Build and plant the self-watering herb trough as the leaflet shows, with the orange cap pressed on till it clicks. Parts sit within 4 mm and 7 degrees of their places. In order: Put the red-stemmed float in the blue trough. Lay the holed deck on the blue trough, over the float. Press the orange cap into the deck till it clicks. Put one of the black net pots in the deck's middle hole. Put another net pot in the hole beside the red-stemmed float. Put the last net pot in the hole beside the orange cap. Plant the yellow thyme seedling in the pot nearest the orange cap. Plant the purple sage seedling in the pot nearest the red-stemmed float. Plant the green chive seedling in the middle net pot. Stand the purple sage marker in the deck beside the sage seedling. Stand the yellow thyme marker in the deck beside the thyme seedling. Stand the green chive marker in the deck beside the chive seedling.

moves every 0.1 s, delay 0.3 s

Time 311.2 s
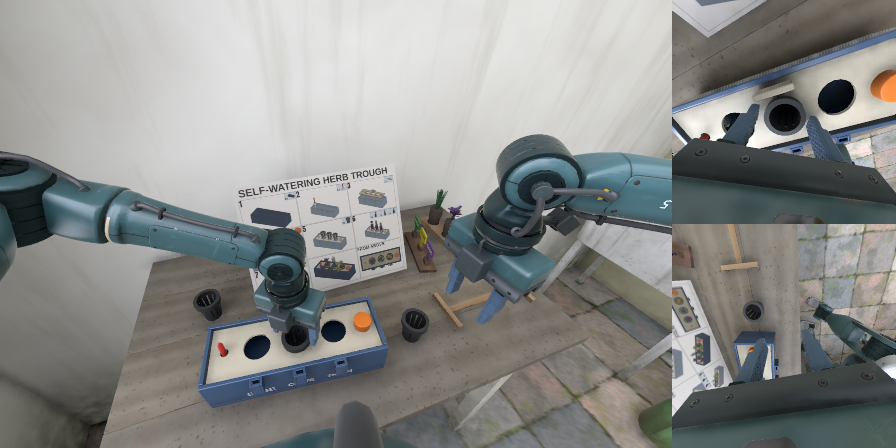C538 R550585312500600500545500411048e617531280 L479619319500600500595500470067e410535308 E504538

L453494519499500500506e468494477
L453496519499500501500
L453497519500499501503
L452500519
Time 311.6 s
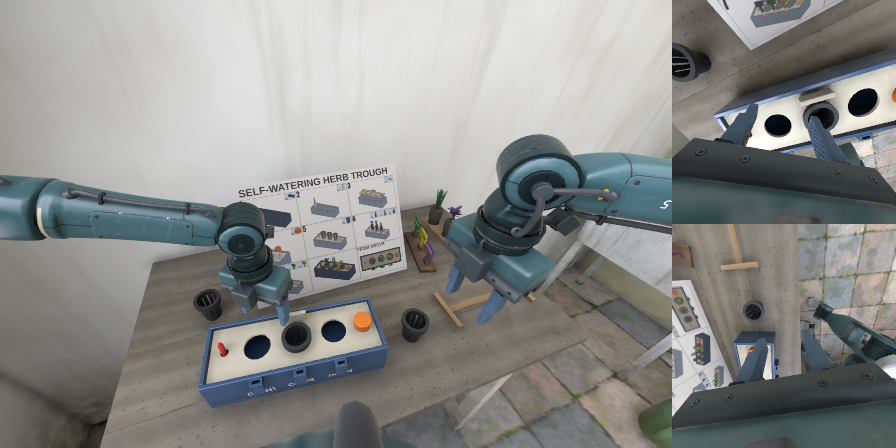C538 R550585312500600500545500411048e617531280 L460613326501600500596499471074e396532299 E504538

L452503519
L454508519
L458511518e490505489
L467514514e494504493
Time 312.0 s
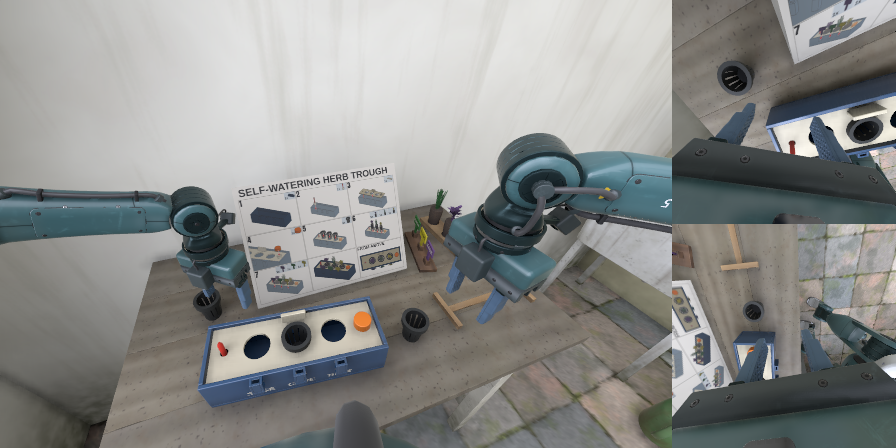C538 R550584312500600500545500411048e617531280 L439613334500600500596500471077e385534289 E504538

L476516509500499500500e498505498
L487514505
L495510502
L499506501
